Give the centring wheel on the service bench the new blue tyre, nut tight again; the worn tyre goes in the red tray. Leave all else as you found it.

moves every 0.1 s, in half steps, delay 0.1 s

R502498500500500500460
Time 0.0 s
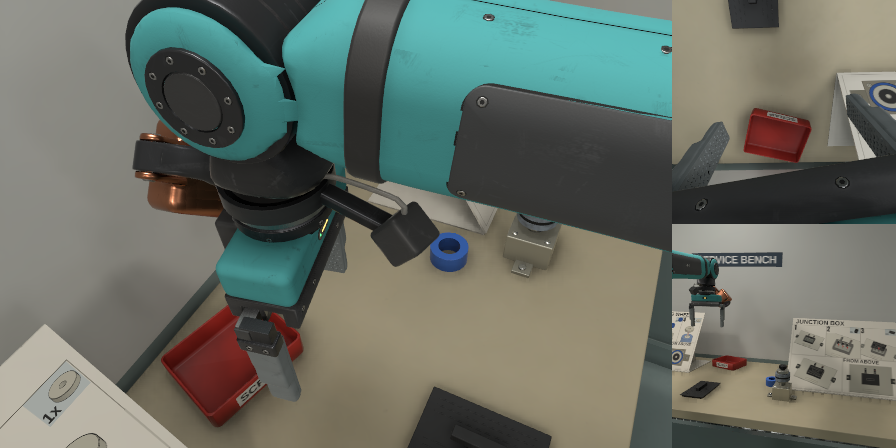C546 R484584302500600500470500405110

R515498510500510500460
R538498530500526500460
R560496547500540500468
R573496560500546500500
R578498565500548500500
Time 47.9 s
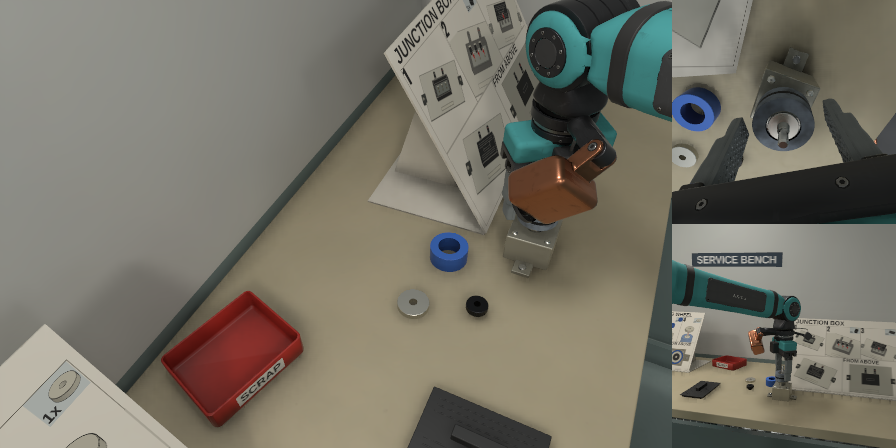C546 R552621364500600500600500507071

hold
hold
R500498498500500500460
R500498498500500500460
R500498498500500500460
R502498498500500500490
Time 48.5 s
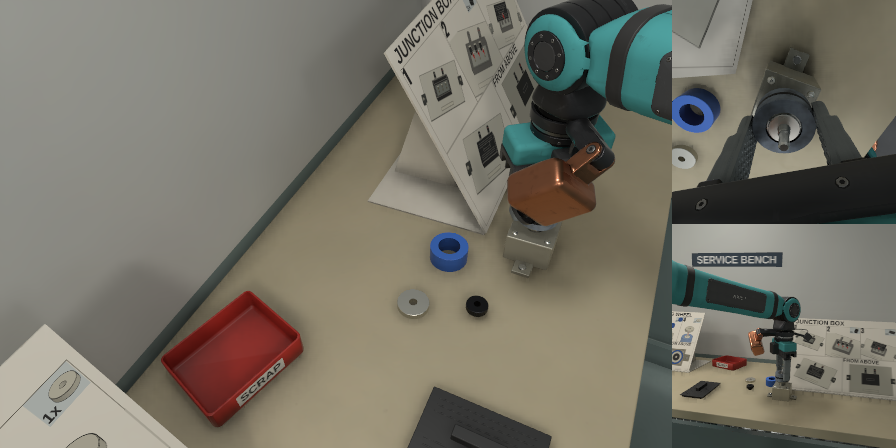C546 R552621364500600500600500507051

R502486498500500500490
R502468498500500500490
R502442498500502500500
R502420498500504500500
R495414495500508500500
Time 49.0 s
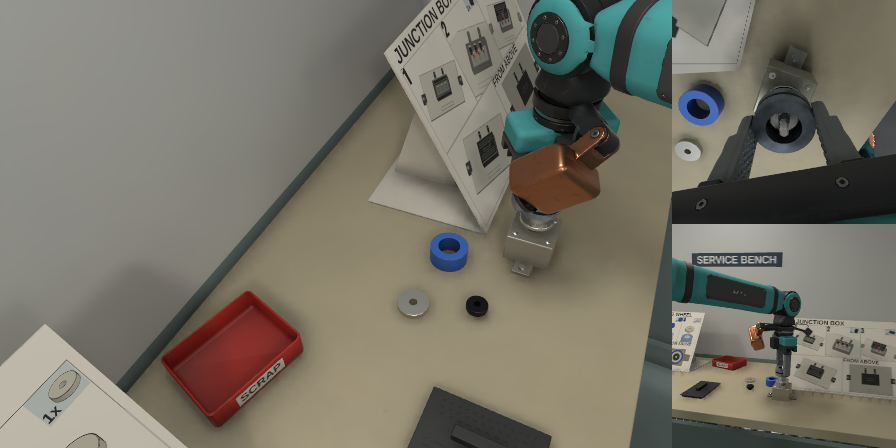C546 R552615364500600500600500506051

R487422491500510500500
R462442484500512500500
R430464472500514500500
R403482461500514500500
R384492455500514500500
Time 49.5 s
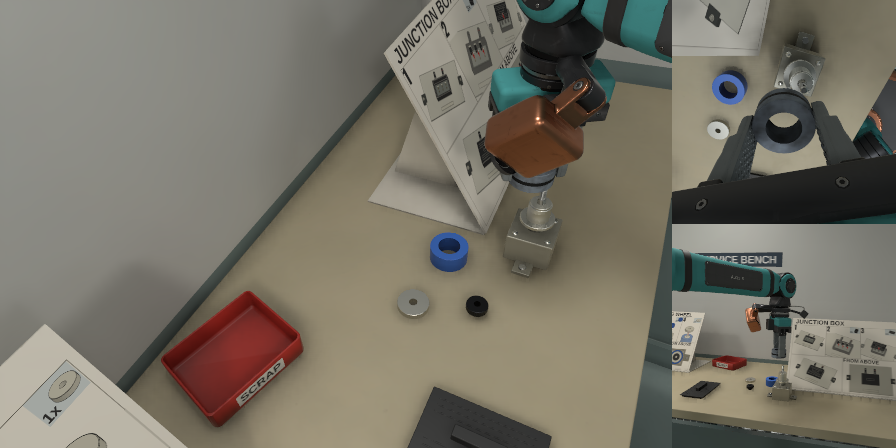C546 R544602361500600500600500498051

R378496454500512502500
R376498452500512502500
R375498450500512502500
R375500450500512502500
R376498452500514502500
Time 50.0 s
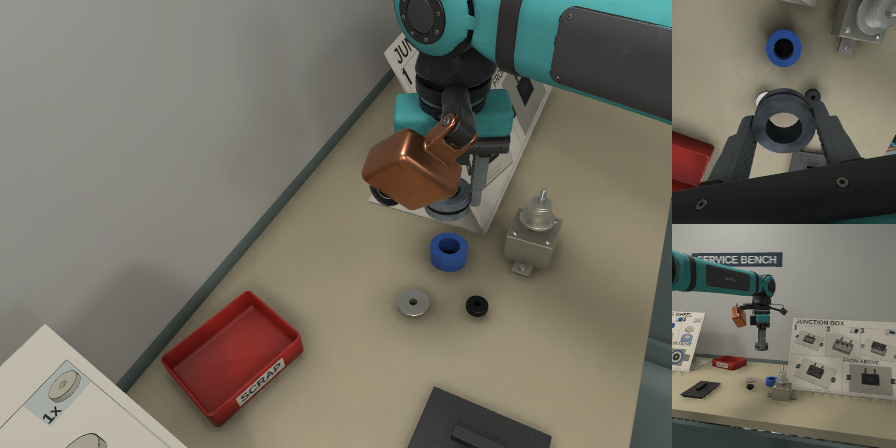C546 R517601351501600500599499488051

R376498452500514502500
R376498452498514502500
R375498450498512502500
R376500452500512502500
R376502452500512502500
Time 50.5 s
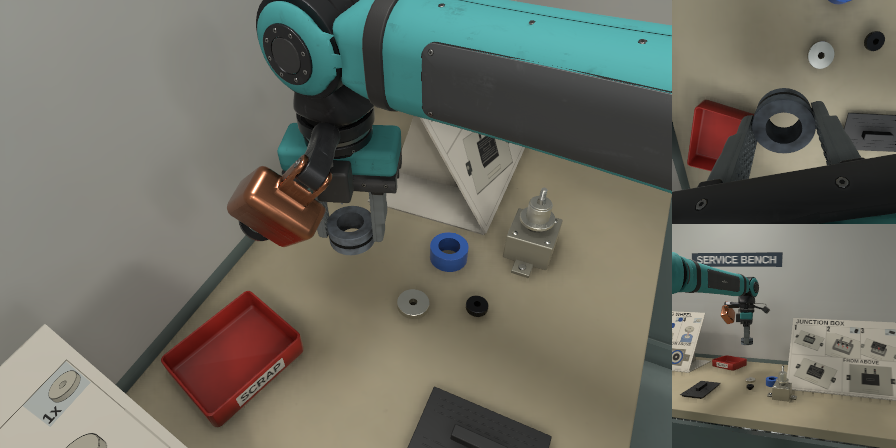C546 R489601341501600500597499477051

R376510452500512502500
R378520454498514502500
R388544457500514502500
R405568463500514502500
R430582472500512502500
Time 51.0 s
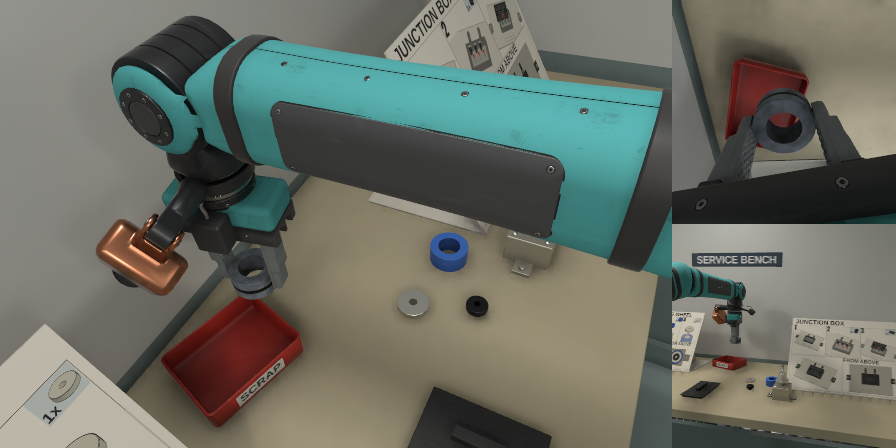C546 R462606332501600500595499467051

R458582483498512502500
R483562492498510502500
R496534496
hold
hold
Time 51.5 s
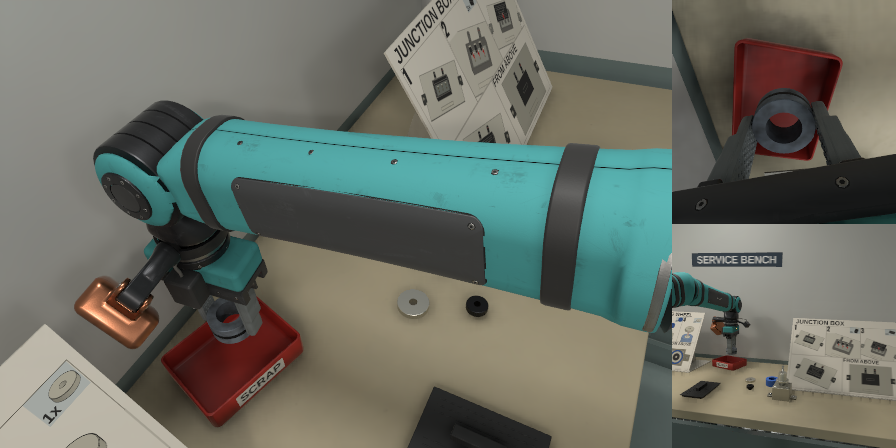C546 R455620329500600500592500461051

R502498500
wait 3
R502498500
hold
hold
R502522500
R502548498
R502570498
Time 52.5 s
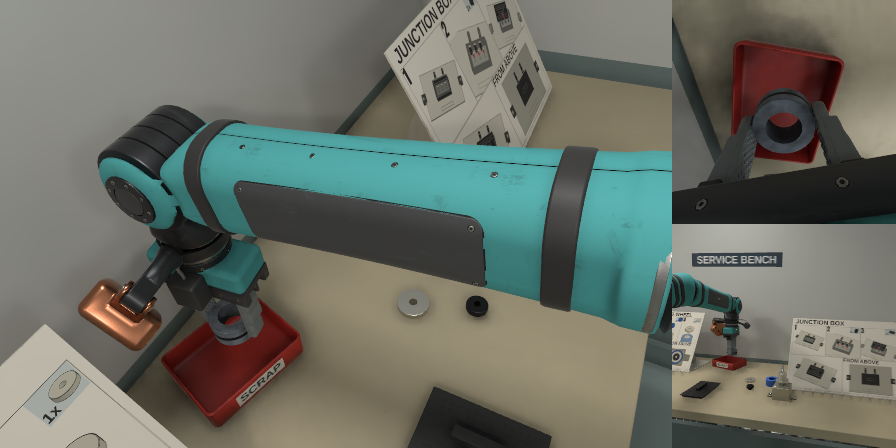C546 R455623329500600500592500461051

R502572498
R502556500
R502536500
R502516498
R502504498
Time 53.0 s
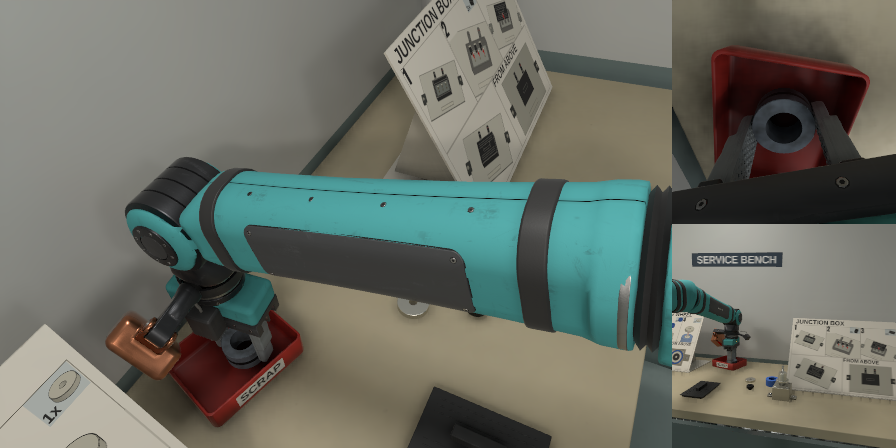C546 R455636329500600500592500461051

hold
hold
R502498500500500500519
hold
hold
hold
